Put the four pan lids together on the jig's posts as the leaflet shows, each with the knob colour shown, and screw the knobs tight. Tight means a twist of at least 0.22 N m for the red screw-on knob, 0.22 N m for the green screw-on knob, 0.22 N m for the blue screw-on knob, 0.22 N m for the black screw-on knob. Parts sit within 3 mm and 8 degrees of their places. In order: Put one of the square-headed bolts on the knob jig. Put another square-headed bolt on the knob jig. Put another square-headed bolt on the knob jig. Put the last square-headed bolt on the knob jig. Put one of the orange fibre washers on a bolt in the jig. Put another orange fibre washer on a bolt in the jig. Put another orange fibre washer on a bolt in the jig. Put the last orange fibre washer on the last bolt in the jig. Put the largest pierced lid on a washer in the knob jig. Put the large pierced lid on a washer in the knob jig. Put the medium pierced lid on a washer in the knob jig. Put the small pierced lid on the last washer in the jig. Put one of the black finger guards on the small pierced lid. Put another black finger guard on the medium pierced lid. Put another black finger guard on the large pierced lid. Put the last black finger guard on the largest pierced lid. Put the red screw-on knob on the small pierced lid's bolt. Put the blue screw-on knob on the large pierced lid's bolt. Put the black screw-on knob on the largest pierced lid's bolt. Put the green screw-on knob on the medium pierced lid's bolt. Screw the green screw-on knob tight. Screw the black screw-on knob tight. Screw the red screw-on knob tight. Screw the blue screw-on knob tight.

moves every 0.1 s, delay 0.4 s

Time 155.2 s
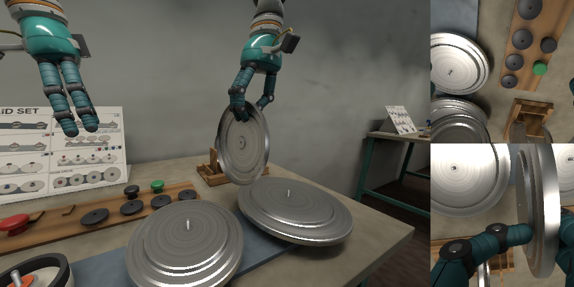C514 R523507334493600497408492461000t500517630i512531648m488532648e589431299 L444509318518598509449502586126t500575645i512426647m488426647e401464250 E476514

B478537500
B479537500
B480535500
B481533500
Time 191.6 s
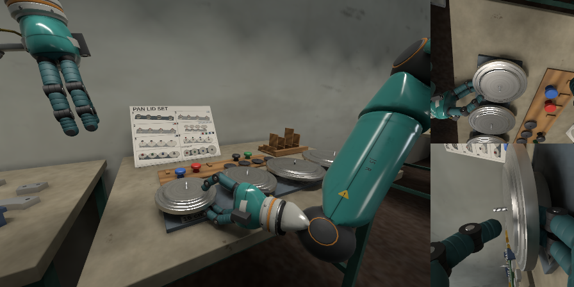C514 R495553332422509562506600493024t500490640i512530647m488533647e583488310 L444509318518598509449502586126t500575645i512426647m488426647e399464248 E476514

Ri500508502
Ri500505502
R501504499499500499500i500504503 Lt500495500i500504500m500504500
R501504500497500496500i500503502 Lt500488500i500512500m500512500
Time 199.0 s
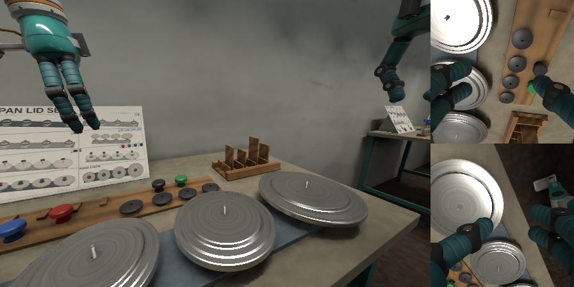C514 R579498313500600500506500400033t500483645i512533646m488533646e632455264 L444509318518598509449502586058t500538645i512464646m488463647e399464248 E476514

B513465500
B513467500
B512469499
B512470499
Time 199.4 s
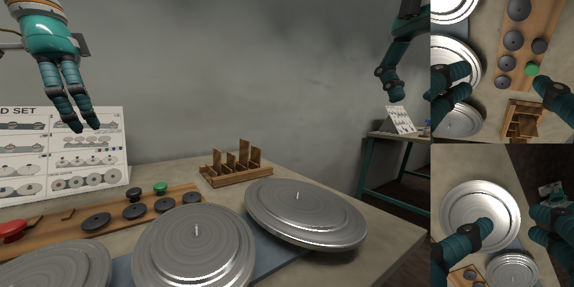C514 R579498313500600500506500400033t500483645i512533646m488533646e632455264 L444509318518598509449502586058t500538645i512464646m488463647e399464248 E476514

B511471500
B510472500
B510474500
B509477500
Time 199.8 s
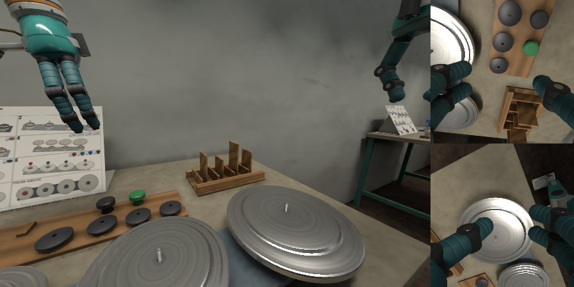C514 R579498313500600500506500400033t500483645i512533646m488533646e632455263 L444509318518598509449502586058t500538645i512464646m488463647e399464247 E476514

B508479500
B508481500
B507483500
B506484500
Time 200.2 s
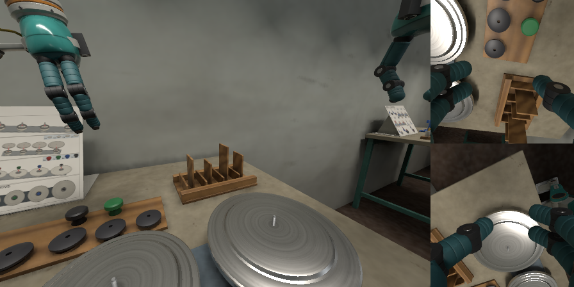C514 R579498313500600500506500400033t500483645i512533646m488533646e632455264 L444509318518598509449502586058t500538645i512464646m488463647e399464248 E476514

B505486500
B504489500
B503492500
B502494500
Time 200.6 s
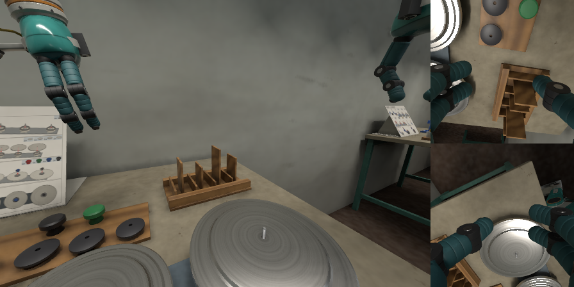C514 R579498313500600500506500400033t500483645i512533646m488533646e632455264 L444509318518598509449502586058t500538645i512464646m488463647e399464248 E476514

B502496500
hold
hold
hold
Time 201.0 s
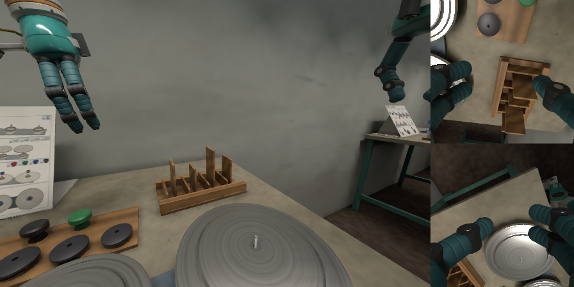C514 R579498313500600500506500400033t500483645i512533646m488533646e632455264 L444509318518598509449502586058t500538645i512464646m488463647e399464248 E476514

hold
hold
hold
E505501
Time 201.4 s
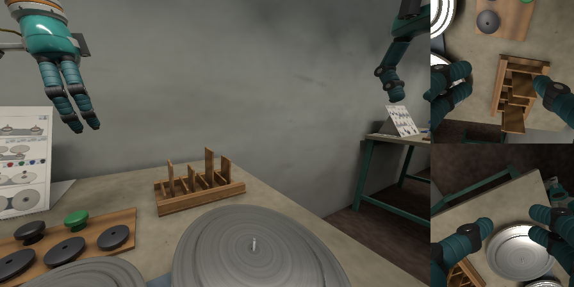C514 R579498313500600500506500400033t500483645i512533646m488533646e632455263 L444509318518598508449502586058t500538645i512464646m488463647e399464247 E476514

E526509
E558520
E591532
E613540
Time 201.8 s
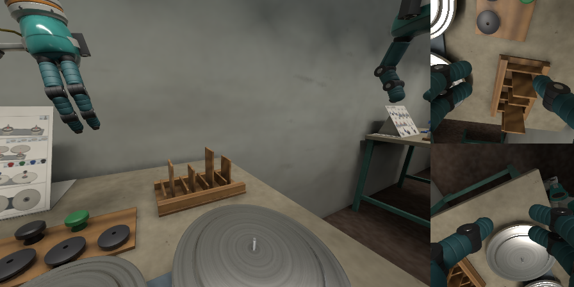C514 R579498313500600500506500400033t500483645i512533646m488533646e632455264 L444509318518598509449502586058t500538645i512464646m488463647e399464248 E476514

E620543
E609539
E581529
hold
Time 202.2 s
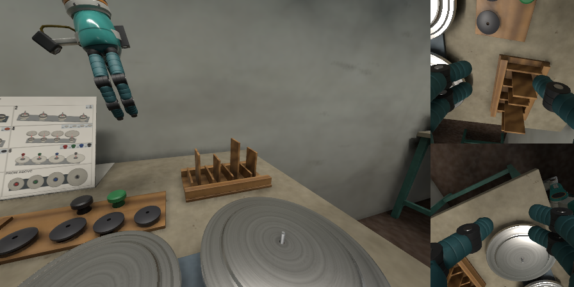C518 R595496295500600500485500401033t500483645i512533646m488533646e637453236 L463507327519598505468502595058t500538645i512464646m488463647e406462267 E488518

hold
hold
hold
hold
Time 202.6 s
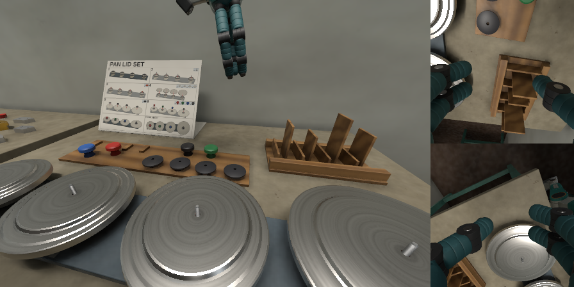C528 R616491243500600500441500419033t500483645i512533646m488533646e627449171 L515503333519598495515502599058t500538645i512464646m488463647e436458306 E515528

hold
hold
L494505501500500501500
L486512502501501502500
L475522504501502502500
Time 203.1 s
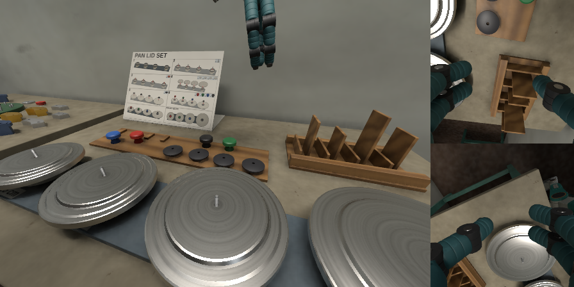C529 R617491235500600500436500423033t500483645i512533646m488533646e623448163 L522502331519598494522502598058t500538645i512464646m488463647e442457310 E519529

L466530505501502503500
L461535506501503504500
L460535505502503505500
L459535505502503505500
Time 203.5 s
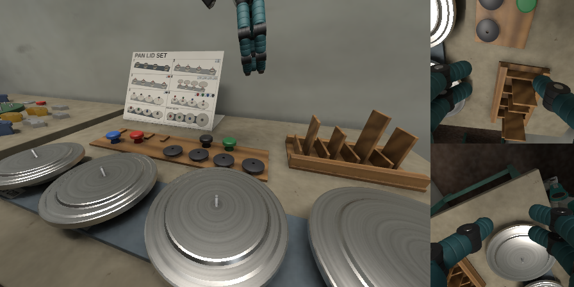C529 R617491235500600500436500423033t500483645i512533646m488533646e623448163 L518506332517598495523501597058t500538645i512464646m488463647e439458310 E519529

L460534506501503504500
L460536506501502505500
L461535506502502505500
L461534506502503504500
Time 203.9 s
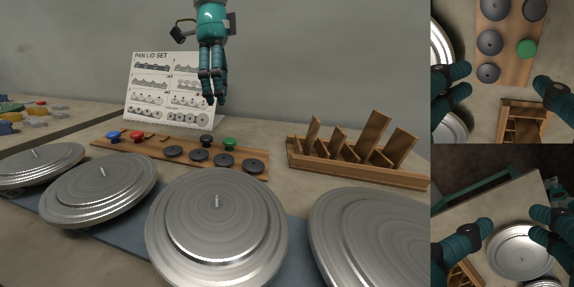C529 R617491235500600500436500423033t500483645i512533646m488533646e623448163 L501521334511599496527501596058t500538645i512464646m488463647e426464310 E519529

L463532505502503504500
L471524504501502503500
L481515503501501502500
L491508501
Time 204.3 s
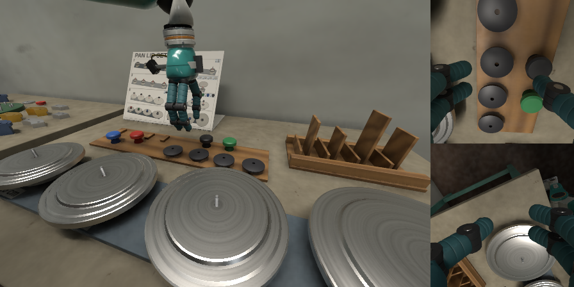C529 R617491235500600500436500423033t500483645i512533646m488533646e623448163 L483536337504600499530500595058t500538645i512464646m488463647e414470307 E519529

L497503500500500501500
L500500500
hold
hold
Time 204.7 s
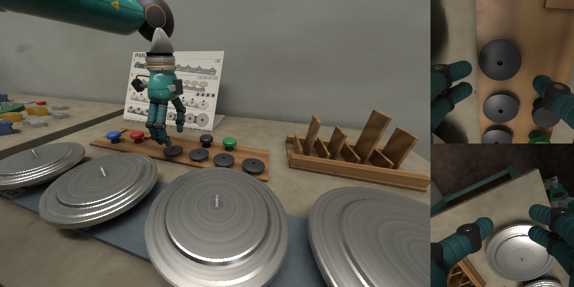C529 R617491235500600500436500423033t500483645i512533646m488533646e623448163 L472546339501600500533500594058t500538645i512464646m488463647e407473304 E519529

L500503500
L499507499
L499515499
L500521500
L500520500
